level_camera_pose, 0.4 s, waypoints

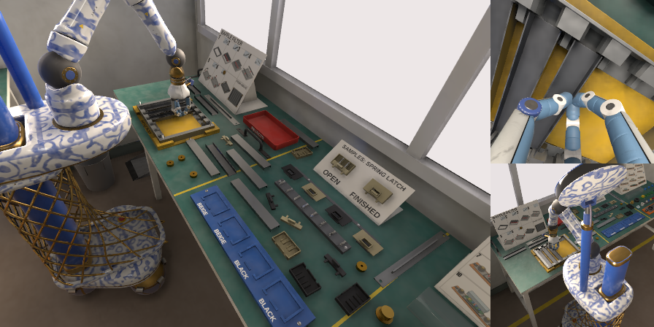R -253 655 1079, -2 100 2, 53 3 -85, 0, tips 0 -8 146, 5 4 146, -5 4 146. Base. Camera 677, 4 66 75, 100 -6 0
R437664520498600502553503415000t500500500i500500500m500500500 B500500500

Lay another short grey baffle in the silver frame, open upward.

R437665520498600502553503415015t500517490i479487484m521486483
